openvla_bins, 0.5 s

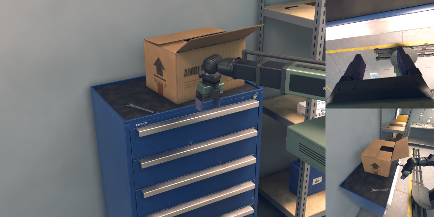R 184 -13 1736, -7 86 50, 88 -18 43, 73. Camera 730, -5 -91 -40

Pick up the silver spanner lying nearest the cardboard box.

88 120 109 179 87 161 179
